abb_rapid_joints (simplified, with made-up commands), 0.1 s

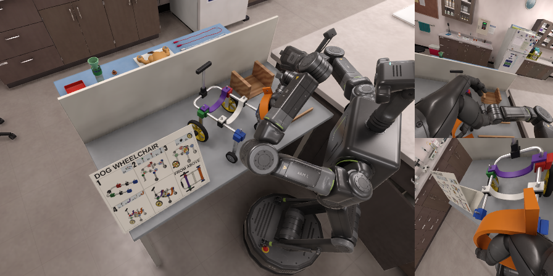R joints 73 63 -75 131 87 -46 102, 347 -61 272, -29 86 -41, 83 2 -56, 31, tips 14 23 124, 24 67 125, 6 71 125, -10 43 56, -22 42 51. L joints 107 18 -52 109 84 -75 104, 314 -119 586, -20 -76 -62, -97 25 0, 48, tips 15 -15 124, 24 -79 125, 6 -79 126, -10 -40 66, -22 -39 60. Torso joints 390. Base. Camera 289 759 1179, 23 -55 -81, -90 -43 3
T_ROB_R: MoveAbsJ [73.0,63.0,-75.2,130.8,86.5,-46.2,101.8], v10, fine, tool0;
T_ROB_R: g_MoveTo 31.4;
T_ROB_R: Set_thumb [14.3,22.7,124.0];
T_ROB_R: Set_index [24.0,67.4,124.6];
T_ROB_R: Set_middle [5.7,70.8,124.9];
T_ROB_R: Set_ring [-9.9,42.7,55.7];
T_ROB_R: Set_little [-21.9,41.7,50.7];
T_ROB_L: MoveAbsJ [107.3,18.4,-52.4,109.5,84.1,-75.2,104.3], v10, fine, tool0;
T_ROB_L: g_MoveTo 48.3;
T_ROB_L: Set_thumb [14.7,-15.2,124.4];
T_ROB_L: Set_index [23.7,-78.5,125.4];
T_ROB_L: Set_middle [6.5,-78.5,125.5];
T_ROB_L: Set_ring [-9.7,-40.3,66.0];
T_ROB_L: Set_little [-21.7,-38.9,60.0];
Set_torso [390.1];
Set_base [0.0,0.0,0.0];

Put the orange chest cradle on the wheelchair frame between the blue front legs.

T_ROB_R: MoveAbsJ [78.3,57.4,-75.8,128.6,83.5,-56.8,104.5], v300, fine, tool0;
T_ROB_R: g_MoveTo 16.7;
T_ROB_R: Set_thumb [15.5,50.1,115.2];
T_ROB_R: Set_index [22.4,56.5,121.6];
T_ROB_R: Set_middle [5.5,56.5,120.3];
T_ROB_R: Set_ring [-10.0,43.0,55.6];
T_ROB_R: Set_little [-21.5,41.7,50.6];
T_ROB_L: MoveAbsJ [107.4,18.4,-52.3,109.1,84.2,-75.3,104.2], v20, fine, tool0;
T_ROB_L: g_MoveTo 48.5;
T_ROB_L: Set_thumb [14.7,-14.7,124.4];
T_ROB_L: Set_index [23.7,-78.7,125.4];
T_ROB_L: Set_middle [6.5,-78.6,125.5];
T_ROB_L: Set_ring [-9.7,-40.4,66.1];
T_ROB_L: Set_little [-21.6,-38.9,60.0];
